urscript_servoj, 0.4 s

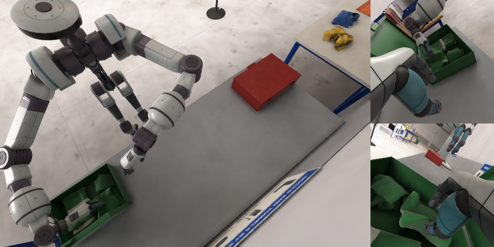R joints 67 59 -51 67 130 -83 -95, 685 -434 901, 1 36 -93, 1 93 36, 37, tips 21 29 153, 30 86 154, 6 87 154. L joints 104 29 -85 98 98 -56 -22, 668 -112 1060, 1 -3 -100, -6 100 -3, 48, tips 22 -23 153, 30 -92 155, 6 -92 154. Torso joints 499. Base. Camera 1030 34 1988, -38 20 -90, 59 80 -7
servoj([1.1772, 1.0235, -0.8951, 1.1667, 2.2617, -1.4569, -1.6652]) # right
rq_move(176) # right
set_thumb([0.021, 0.029, 0.153]) # right
set_index([0.030, 0.086, 0.154]) # right
set_middle([0.006, 0.087, 0.154]) # right
servoj([1.8118, 0.4988, -1.4766, 1.7046, 1.7050, -0.9836, -0.3835]) # left
rq_move(151) # left
set_thumb([0.022, -0.023, 0.153]) # left
set_index([0.030, -0.092, 0.155]) # left
set_middle([0.006, -0.092, 0.154]) # left
set_torso([0.499])
set_base([0.000, 0.000, 0.0000])

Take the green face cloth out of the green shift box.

servoj([1.2261, 1.0993, -0.9228, 1.3225, 2.1998, -1.3841, -1.5134]) # right
rq_move(177) # right
set_thumb([0.022, 0.029, 0.153]) # right
set_middle([0.006, 0.087, 0.155]) # right
servoj([1.8109, 0.4988, -1.4771, 1.7046, 1.7046, -0.9829, -0.3837]) # left
set_thumb([0.021, -0.023, 0.153]) # left
set_index([0.030, -0.093, 0.155]) # left
